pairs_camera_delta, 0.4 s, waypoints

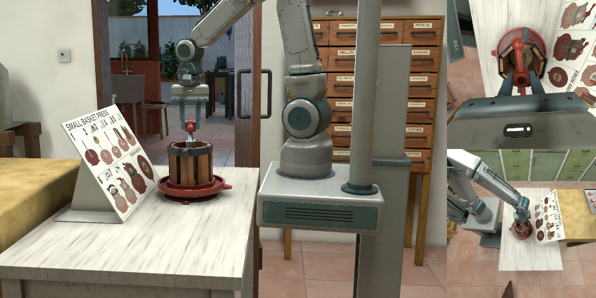R -101 -73 1470, 0 98 22, -100 1 -6, 33. Base. Camera 456, 0 -98 -21

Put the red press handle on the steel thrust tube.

position x=+0 y=+16 z=+3 rotation rx=+0.0 ry=+0.7 rz=+0.1 grip=-11 | base forward=+0 left=+0 turn_left=+0.0
